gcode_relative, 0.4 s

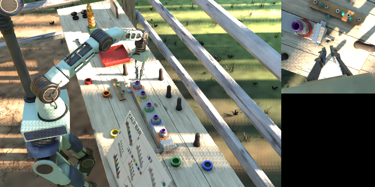R 533 369 58, -11 -10 -99, -68 73 0, 18. Base. Camera 309 -1188 1268, 11 75 -65, 98 -19 -5

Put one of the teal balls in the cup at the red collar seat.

G91 G1 X0.0 Y-0.2 Z-5.9
